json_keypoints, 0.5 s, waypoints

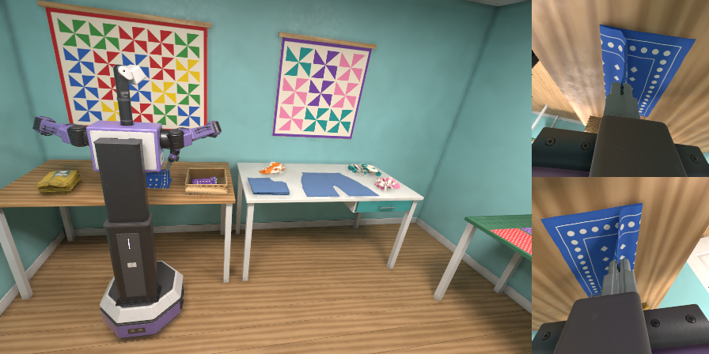R 403 -135 130, -17 40 -90, -99 -9 14, 2. L 424 196 143, -19 -38 -90, 98 -17 -13, 2. Base. Camera -1445 -434 881, 89 -22 -39, -20 -98 9
{"right": {"points": [422.9, -182.3, 238.6, 413.6, -133.8, 128.6, 392.0, -135.8, 131.8]}, "left": {"points": [447.0, 242.1, 251.3, 435.0, 194.5, 141.2, 413.6, 198.1, 144.2]}, "base": [0.0, 0.0, 0.000]}

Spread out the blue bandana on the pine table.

{"right": {"points": [418.4, -182.2, 240.4, 408.9, -133.9, 130.5, 388.7, -135.8, 133.4]}, "left": {"points": [442.6, 242.2, 253.2, 433.1, 194.3, 142.8, 408.0, 198.5, 146.2]}, "base": [-1.8, 0.0, 0.000]}
